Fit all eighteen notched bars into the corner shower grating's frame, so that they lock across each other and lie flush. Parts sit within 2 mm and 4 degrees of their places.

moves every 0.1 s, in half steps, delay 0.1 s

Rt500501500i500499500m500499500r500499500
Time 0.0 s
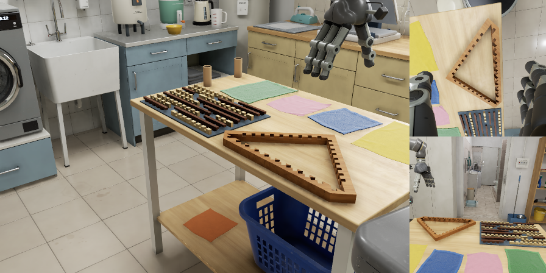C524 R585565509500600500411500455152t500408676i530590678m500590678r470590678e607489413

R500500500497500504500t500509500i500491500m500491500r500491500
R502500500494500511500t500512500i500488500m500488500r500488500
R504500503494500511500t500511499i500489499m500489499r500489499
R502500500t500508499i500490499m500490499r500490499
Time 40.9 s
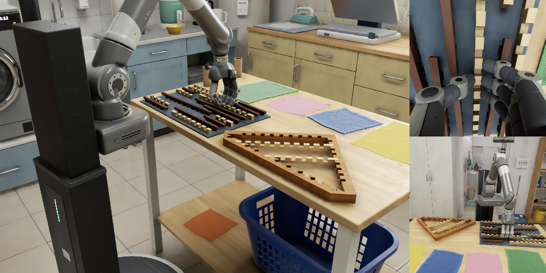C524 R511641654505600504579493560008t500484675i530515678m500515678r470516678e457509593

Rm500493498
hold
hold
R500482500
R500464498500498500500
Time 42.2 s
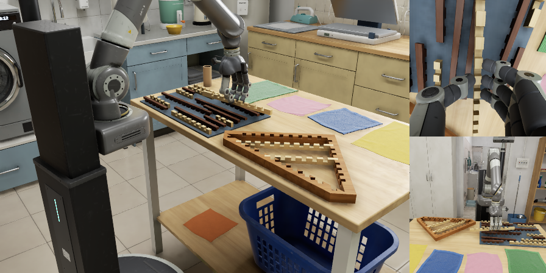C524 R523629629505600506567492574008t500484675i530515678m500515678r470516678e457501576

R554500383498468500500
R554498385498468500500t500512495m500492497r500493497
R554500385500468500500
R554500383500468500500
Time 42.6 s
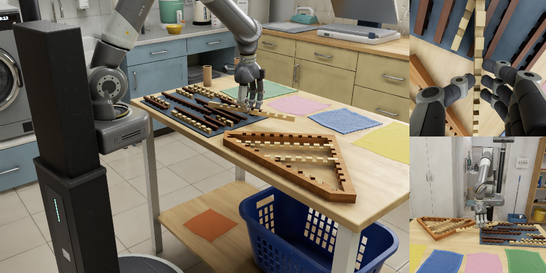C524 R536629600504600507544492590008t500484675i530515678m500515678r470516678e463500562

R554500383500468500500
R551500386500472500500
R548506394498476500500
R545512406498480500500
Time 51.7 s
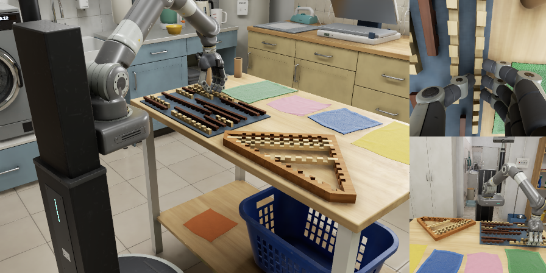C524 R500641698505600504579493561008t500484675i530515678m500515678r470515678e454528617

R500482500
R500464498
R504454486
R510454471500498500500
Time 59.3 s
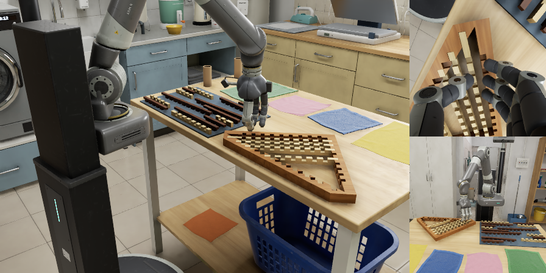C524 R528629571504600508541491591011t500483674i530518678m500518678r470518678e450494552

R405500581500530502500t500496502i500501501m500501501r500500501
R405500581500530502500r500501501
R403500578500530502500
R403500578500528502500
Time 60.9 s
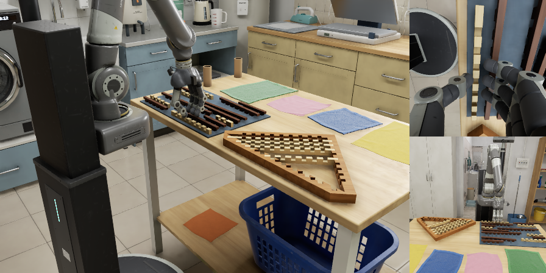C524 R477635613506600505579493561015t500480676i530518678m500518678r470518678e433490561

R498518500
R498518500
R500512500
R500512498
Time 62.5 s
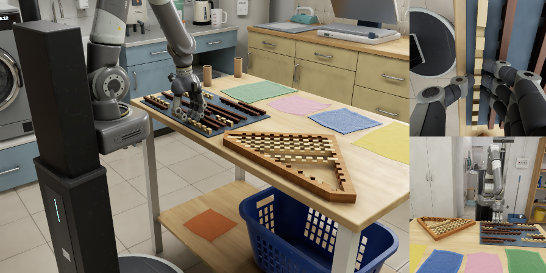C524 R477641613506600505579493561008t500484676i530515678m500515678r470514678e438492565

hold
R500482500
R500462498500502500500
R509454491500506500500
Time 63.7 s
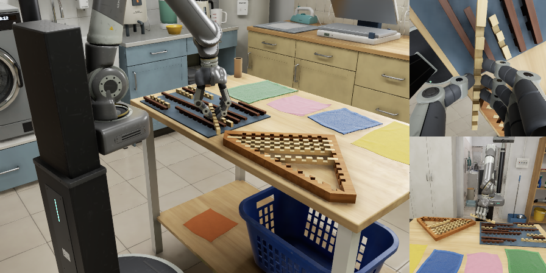C524 R506629588507600500600493495008t500483676i530514678m500514678r470514678e439491557

R600500416498586498500
R598500416498586498500
R597500420498586498500
R599500418498584498500
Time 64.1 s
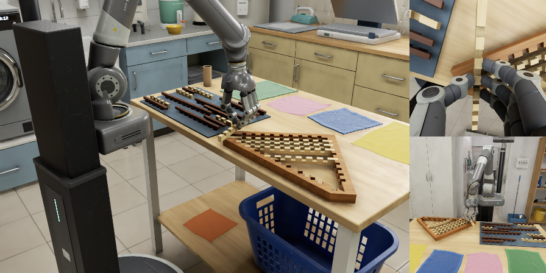C524 R528629569505600495575493434008t500483676i530514678m500514678r470514678e454495558

R602500416498582500500
R600500414498578500500
R598502416498572498500
R593506421498562498500
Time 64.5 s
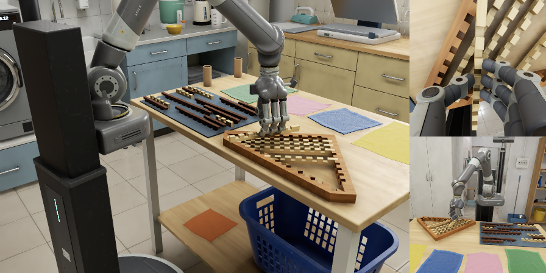C524 R550629550501600492522492403008t500483676i530514678m500514678r470514678e471505560

R581510431498550498500
R558520450498532498500
R533524471498516498500
R514516488498506498500
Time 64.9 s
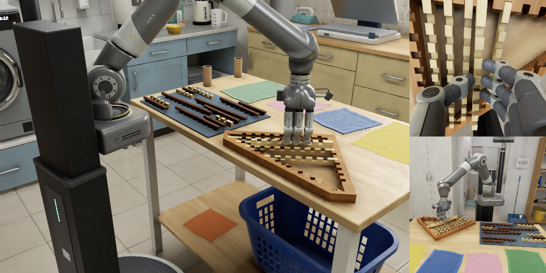C524 R565632537498600492490492401008t500483676i530514678m500514678r470514678e482513559

hold
hold
hold
R498502502
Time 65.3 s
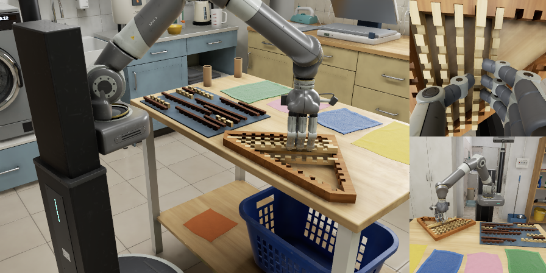C524 R567634536499600491487491401008t500483676i530514678m500514678r470514678e484515559

R496504501
R496504499
R496504499500500502500
R498504500
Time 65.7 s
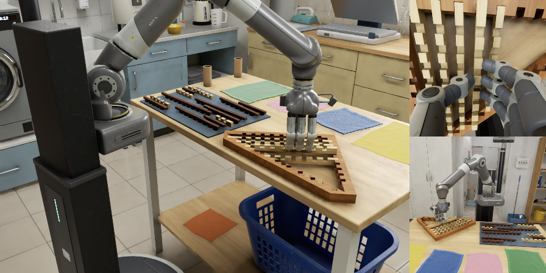C524 R566635536499600491487491401008t500483676i530514678m500514678r470514678e484515559

hold
R500502502
R501502504
R504502503
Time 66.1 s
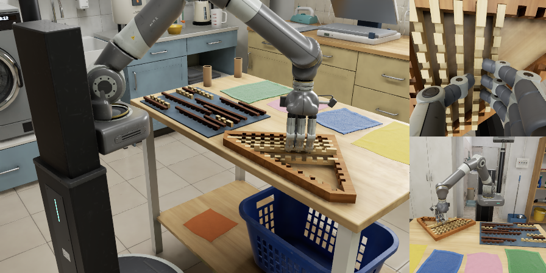C524 R566635536498600491487491401008t500483676i530514678m500514678r470514678e485515559

R504502501
R502504498
R500504498500498498500
R498502498
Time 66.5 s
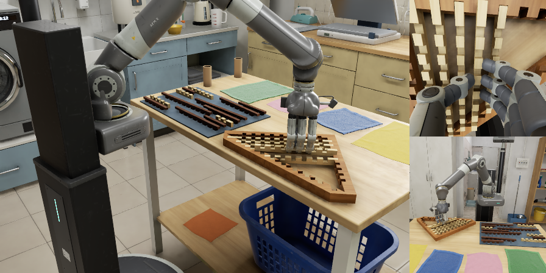C524 R567636536498600491487491401008t500483676i530515678m500514678r470514678e485516559

hold
R498504500500500498500
hold
R498502500
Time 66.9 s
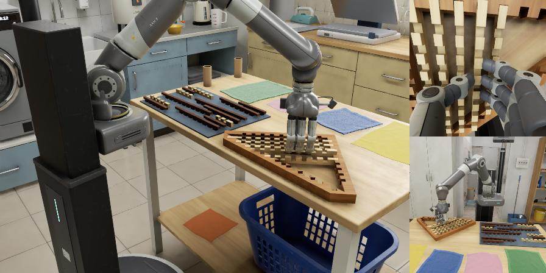C524 R567637536499600491488491401008t500483676i530515679m500514678r470514678e485516559

hold
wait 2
Rt500507497i500496498m500495498r500496498
R500500502t500499500i500499500m500499500r500499500
Rt500498500i500502500m500502500r500502500
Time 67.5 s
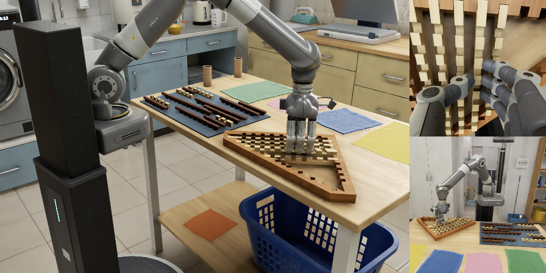C524 R567637536499600491488491401008t500483676i530515679m500514678r470514678e485516559

Rt500498500i500503500m500503500r500503500
Rt500497500i500504500m500504500r500504500
Rt500495500i500505500m500505500r500505500
Rt500494500r500503500
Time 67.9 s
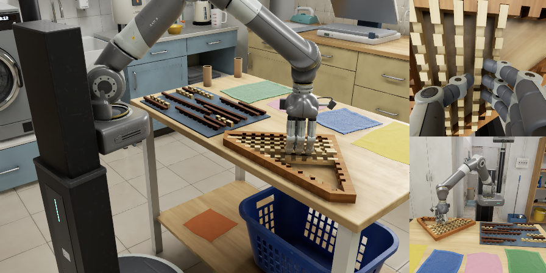C524 R567637536499600491488491401013t500481676i530518679m500518679r470518678e485516559

Rt500494500i500502499r500502500
R500500500t500494500m500501499
hold
Rt500495501
R500500502
R497490506t500496502
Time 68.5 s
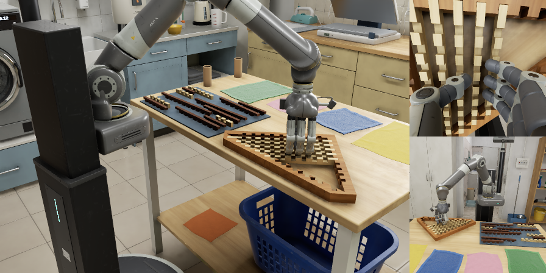C524 R566637536499600491488491401020t500477675i530521678m500521678r470520678e485516559

R493472509500498500500
R476464525500492500500
R454468550500484500500t500501500e450460509
R435480571498476500500e440456511
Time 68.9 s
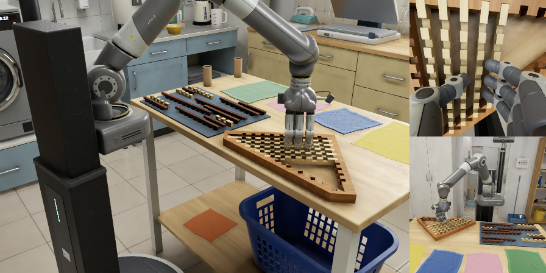C524 R563631540500600492492492401024t500474676i530521678m500521678r470520678e478510560

R420490585498468502500t500506498i500498499m500498499r500498499
R415496594500462502500t500504500i500497500m500497500r500498500
R413500596502458502500t500504499i500499500m500499500r500498500
R413500594502454502500t500508497i500497499m500497499r500496499
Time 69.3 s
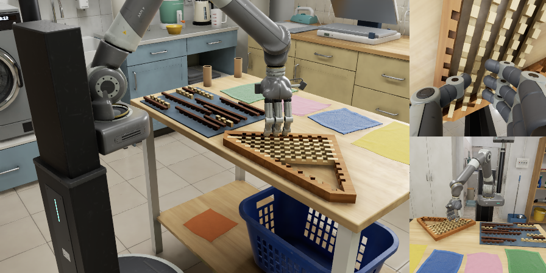C524 R545629559502600491518491402018t500478676i530519677m500519677r470519678e462500563

R413500592500454502500t500501500i500500501m500500501r500499500
R413500594500452502500t500505499i500498500m500498500r500498500
R413500594502448502500t500498501i500501500m500501500r500501500
R415500594502448502500t500503499i500498499m500498499r500498499
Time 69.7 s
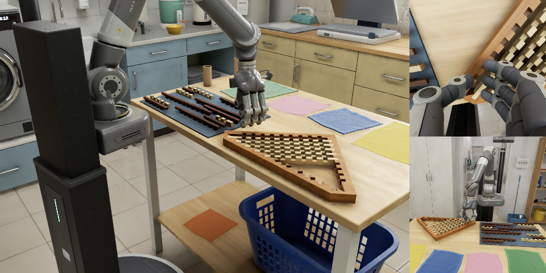C524 R526629580505600493553491416013t500482675i530518678m500518678r470517678e449495564

R413500594500448502500t500498501i500500501m500500501r500501500
R413500594500446502500t500498501i500500501m500500501
R413500594502446502500
R415500594502446502500
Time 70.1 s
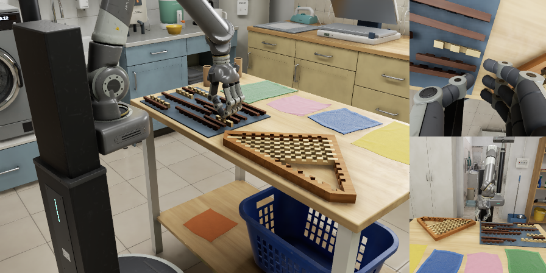C524 R506629602507600495583491445014t500481675i530518678m500518678r470517677e440492565

R415500594502446502500
R413500594502446502500
R413500594502446502500
R415500594502448502500
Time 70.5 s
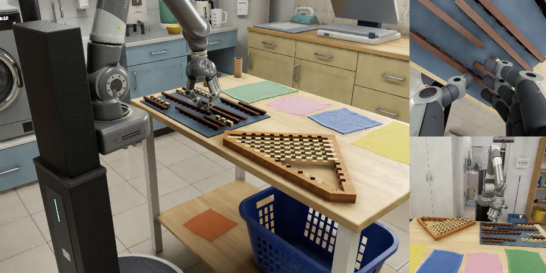C524 R487629623508600498598492484014t500480675i530518678m500518678r470518678e436492569

R415500594500450502500
R415500594500452500500
R413500594502454500500
R413500594502456502500
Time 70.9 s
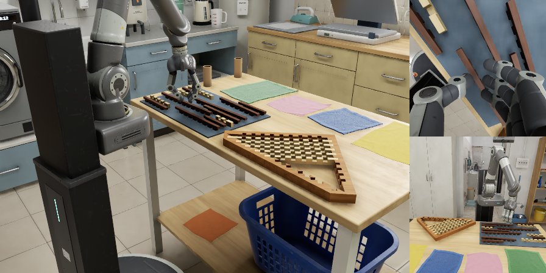C524 R467629644508600501597492522014t500480675i530518678m500518678r470518678e435494577

R415500594502460502500e507518546
R420504591502464502500
R425510584502468502500
R440520566502476500500
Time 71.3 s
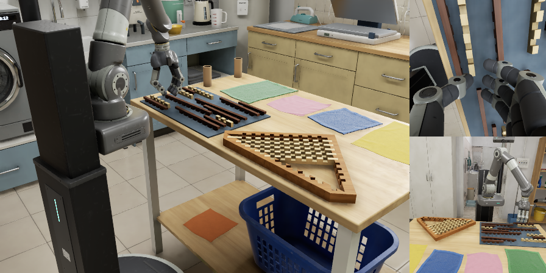C524 R451629662507600503588493548014t500480675i530518678m500518678r470518678e436497585

R462530541502488500500
R481526519502494500500
R495512505
hold
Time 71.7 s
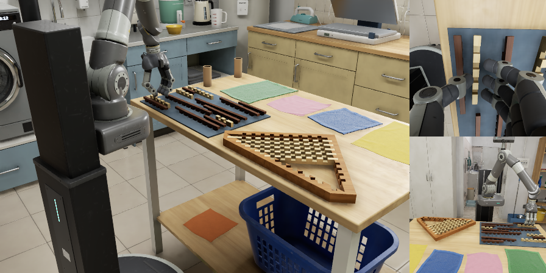C524 R441635673506600504581493558014t500480675i530518678m500518678r470518678e436502594

R502500498
hold
hold
R502508500
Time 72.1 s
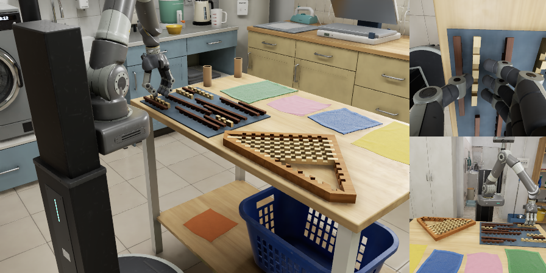C524 R441635673506600504581493558014t500480675i530518678m500518678r470518678e436502594

R504516503
R504518503
R502514500
R498510498
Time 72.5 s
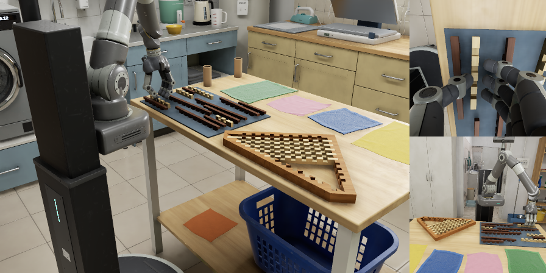C524 R442638673506600504581493558014t500480675i530518678m500518678r470518678e437504597

R496510497
R496512497
R496510497t500503501i500495500m500496500r500497501
R498504498t500504501m500495500r500496501
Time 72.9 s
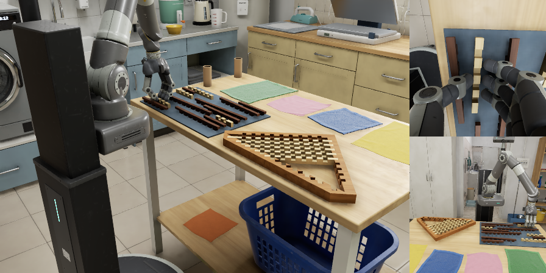C524 R441640673506600504581493558014t500480675i530518678m500518678r470518678e437504597

Rt500504500i500495500m500495500
Rt500500499i500499500m500499500r500494500
Rt500506497i500497498m500497498r500497498
Rt500512495i500494497m500495497r500495497
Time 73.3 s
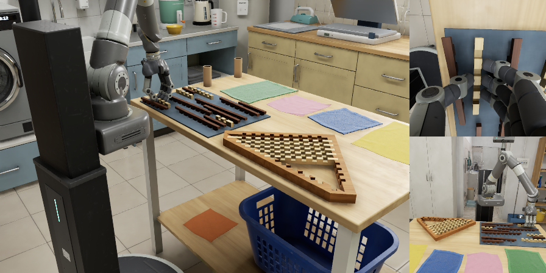C524 R441641673506600504581492558011t500481676i530515679m500515679r470514679e436504598

Rt500517494i500492497m500493497r500494497
hold
R500500500t500514494
Ri500492497r500492497
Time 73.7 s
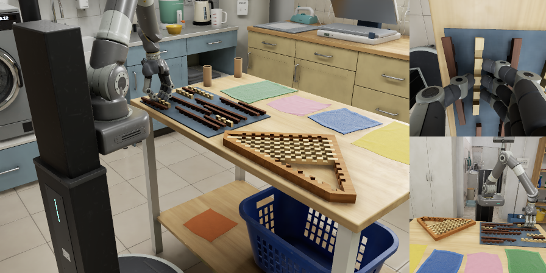C524 R441641673506600504581493558008t500484676i530515678m500515678r470515678e437504598

Rm500492497
R500496500
R500482500
R502466498
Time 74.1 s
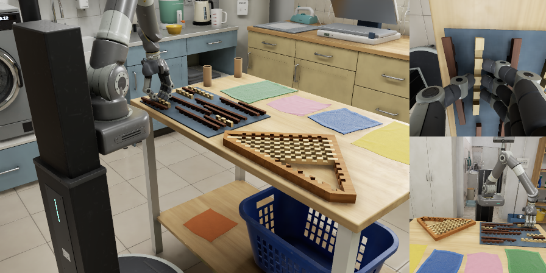C524 R441640673506600504581493558008t500484676i530515678m500515678r470515678e436504598

R510456489
R518454476500498502500
R540464449500494502500
R562478424498492500500
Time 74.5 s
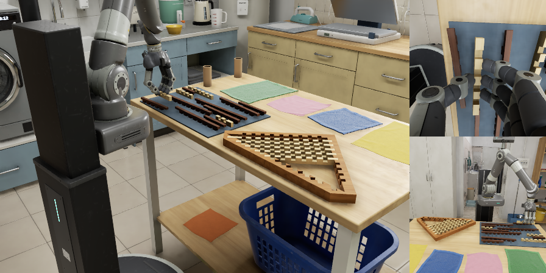C524 R446630667506600505580493560008t500484676i530515678m500515678r470515678e436498587

R575490406498490500500
R580496401500488500500
R582500397500488500500
R582500397498486500500
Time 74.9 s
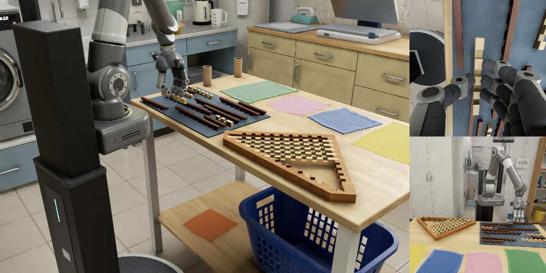C524 R463629645505600506574492567008t500484676i530515678m500515678r470515678e436493572

R582500399498486500500
R582500399498486500500
R582500399498484500500
R582500397498484500500
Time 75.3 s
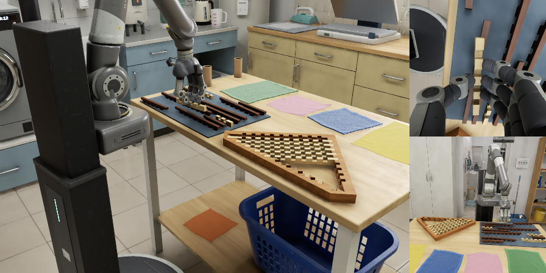C524 R482629622504600506566493575008t500484676i530515678m500515678r470515678e436491563

R582500397500484498500
R582500399500482498500
R582500397498482500500
R582500397498482500500
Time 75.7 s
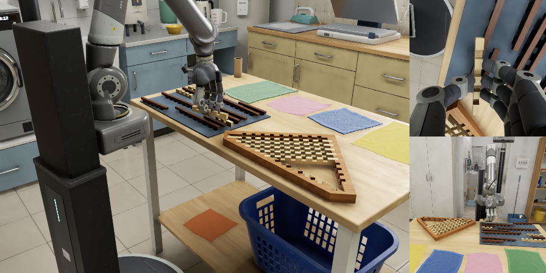C524 R500629599504600507555492583008t500484676i530515678m500515678r470515678e438491557

R582500399498482498500
R582498399498482498500
R582498399498484500500
R582500399498484500500e551514471
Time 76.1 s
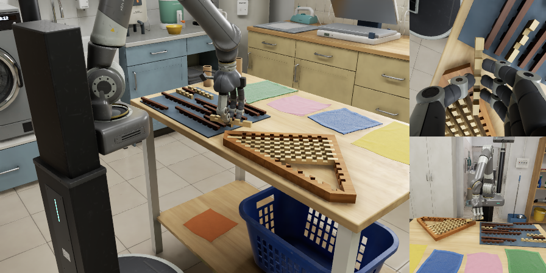C524 R518629577503600508543492590008t500484676i530515678m500515678r470515678e447492552

R582500399500482498500
R582500397500484498500
R582500397498484498500
R582500399498484498500
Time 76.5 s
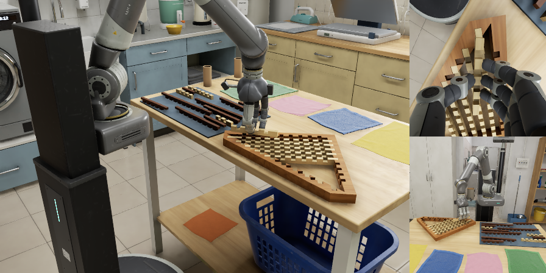C524 R537629554502600508531491595008t500484676i530515678m500515678r470515678e459497545

R582500399500486500500
R582500397500486500500
R582502399498488498500
R580502399498488498500
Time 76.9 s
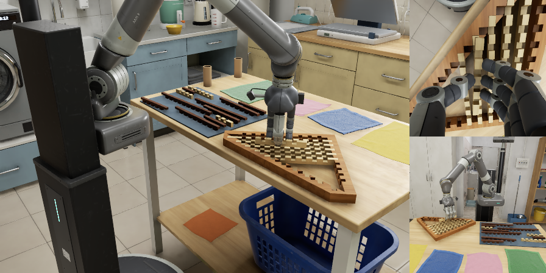C524 R553629534501600509522491597008t500484676i530515678m500515678r470515678e470503538

R575504406500490498500
R569510415500492498500
R549520441498494498500
R527526466498496498500
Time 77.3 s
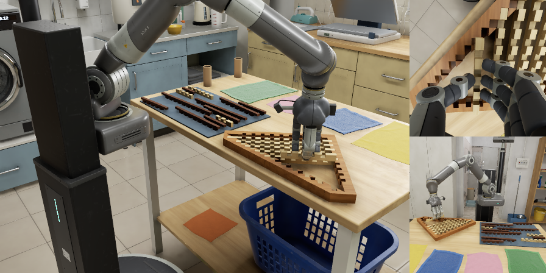C524 R570632512500600509514491599008t500484676i530515678m500515678r470515678e484517526

R512516486
hold
hold
hold
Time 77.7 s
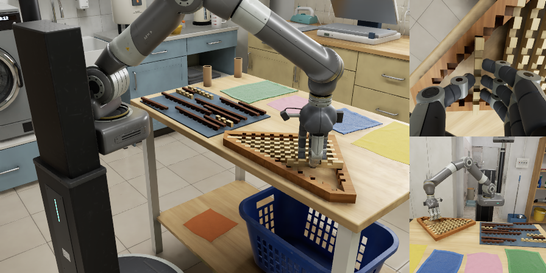C524 R572634511501600509513491599008t500484676i530515678m500515678r470515678e486519525

hold
hold
R498504500502500502500
R496506497503500505500
R498506498
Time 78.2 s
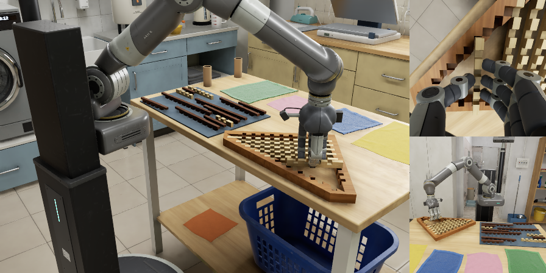C524 R571634510500600509513491599008t500484676i530515678m500515678r470515678e486520525

R498504502500500502500
R499502504500500502500
R501502504
R504504501
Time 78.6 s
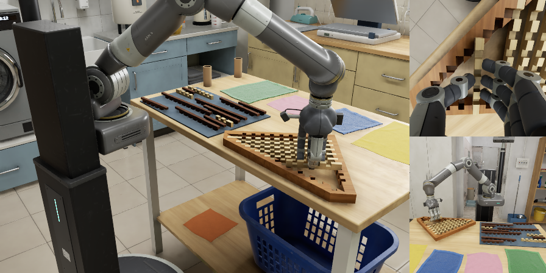C524 R571635511498600510513490599008t500484676i530515678m500515678r470515678e487521525

R504504501500502498500
R502502500
R500502498499498496500
R500504498
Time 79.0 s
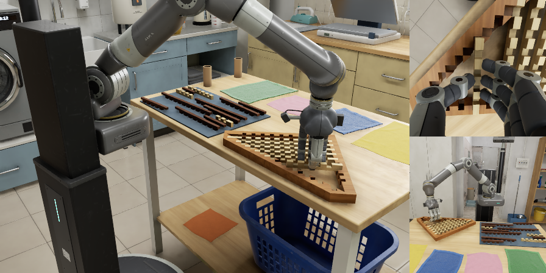C524 R572636511499600510514490599008t500483676i530514678m500514678r470515678e487521525

R500502498500498498500
R500508500500500498500
R500512500
R500514500
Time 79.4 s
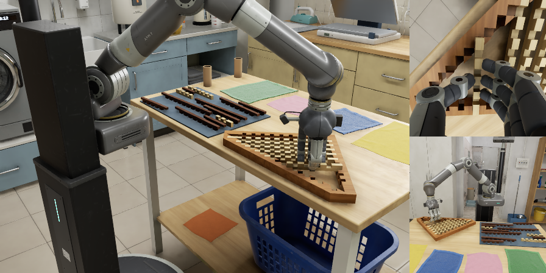C524 R571637510501600510513490599008t500483676i530514678m500515678r470514678e487520524

R500514500
R500510500
hold
hold
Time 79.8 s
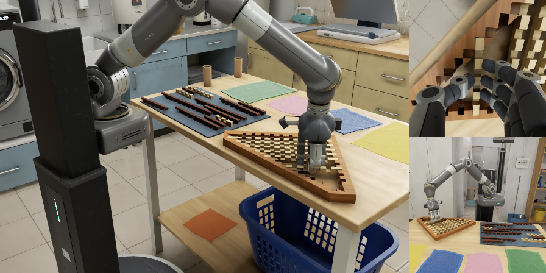C524 R571640510501600510513490599008t500483676i530514678m500515678r470514678e487521524

hold
Rt500507498i500495499m500496499r500496499
Rt500500499i500499500m500499500r500499500
Rt500498500i500501500m500502500r500502500
Rt500497500i500503500m500503500r500503500
Rt500497500i500504500m500504500r500504500
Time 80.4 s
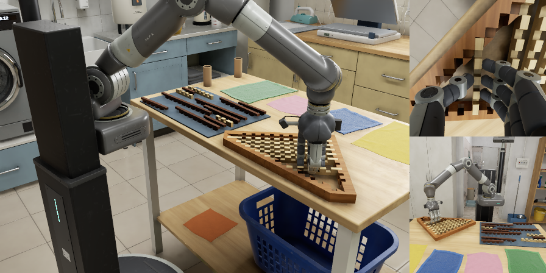C524 R571640510501600510513490599012t500481676i530516678m500516678r470516678e487521524

Rt500497500i500504500m500504500r500504500
Ri500503500
hold
Rt500499500
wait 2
R500498500
R500486502
